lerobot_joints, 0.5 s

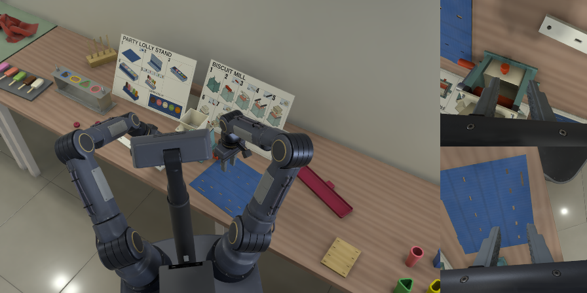R joints 0 11 15 111 -21 64 169, 379 -174 209, -1 6 -100, -59 81 5, 34. L joints 4 42 15 87 -2 39 153, 575 67 139, 21 -50 -84, 57 76 -30, 36. Torso joints 499. Base. Camera -629 -36 1468, 66 -7 -75, -12 -99 -1
{"right_j1.pos": -0.3, "right_j2.pos": 11.0, "right_j3.pos": 14.6, "right_j4.pos": 111.4, "right_j5.pos": -20.7, "right_j6.pos": 64.2, "right_j7.pos": 168.7, "right_grip.pos": 30, "left_j1.pos": 4.0, "left_j2.pos": 41.7, "left_j3.pos": 15.2, "left_j4.pos": 86.9, "left_j5.pos": -2.0, "left_j6.pos": 38.7, "left_j7.pos": 152.8, "left_grip.pos": 33, "t1.pos": 499.3, "forward.pos": 0.0, "left.pos": 0.0, "turn_left.pos": 0.0}

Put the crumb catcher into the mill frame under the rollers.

{"right_j1.pos": -1.8, "right_j2.pos": 10.8, "right_j3.pos": 15.1, "right_j4.pos": 112.2, "right_j5.pos": -21.9, "right_j6.pos": 64.8, "right_j7.pos": 171.2, "right_grip.pos": 30, "left_j1.pos": 0.6, "left_j2.pos": 37.6, "left_j3.pos": 11.3, "left_j4.pos": 84.0, "left_j5.pos": -4.8, "left_j6.pos": 48.4, "left_j7.pos": 156.4, "left_grip.pos": 33, "t1.pos": 499.3, "forward.pos": 0.1, "left.pos": 0.1, "turn_left.pos": 0.0}
